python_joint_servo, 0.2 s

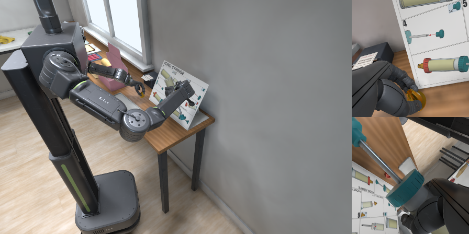R joints 54 38 -61 87 -67 65 9, 528 -40 1129, 46 82 -34, -84 28 -47, 0, tips 13 31 101, 17 47 103, 4 35 98, -10 41 100, -23 54 91. L joints -22 42 -17 121 -6 -60 95, 380 282 940, 23 -27 -93, -72 -69 2, 15, tips 13 -26 104, 20 -51 105, 5 -55 105, -8 -35 48, -18 -35 43. Torso joints 929. Base. Camera 283 -918 1725, 21 74 -64, 96 -27 0
right.servo_j([0.938, 0.659, -1.071, 1.515, -1.168, 1.139, 0.157])
right.gripper.move(0.000)
right.move_thumb(0.013, 0.031, 0.101)
right.move_index(0.017, 0.047, 0.103)
right.move_middle(0.004, 0.035, 0.098)
right.move_ring(-0.010, 0.041, 0.100)
right.move_little(-0.023, 0.054, 0.091)
left.servo_j([-0.382, 0.741, -0.302, 2.104, -0.111, -1.043, 1.663])
left.gripper.move(0.015)
left.move_thumb(0.013, -0.026, 0.104)
left.move_index(0.020, -0.051, 0.105)
left.move_middle(0.005, -0.055, 0.105)
left.move_ring(-0.008, -0.035, 0.048)
left.move_little(-0.018, -0.035, 0.043)
torso.move(0.929)
base.move(0.000, 0.000, 0.000)

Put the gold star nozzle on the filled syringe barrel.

right.servo_j([0.940, 0.659, -1.072, 1.514, -1.169, 1.141, 0.160])
right.move_thumb(0.013, 0.051, 0.093)
right.move_index(0.017, 0.038, 0.101)
right.move_middle(0.004, 0.033, 0.096)
right.move_ring(-0.010, 0.039, 0.099)
right.move_little(-0.023, 0.053, 0.091)
left.servo_j([-0.215, 0.745, -0.360, 2.161, 0.066, -1.096, 1.570])
left.gripper.move(0.000)
left.move_thumb(0.014, -0.036, 0.101)
left.move_index(0.019, -0.047, 0.104)
left.move_middle(0.005, -0.050, 0.103)
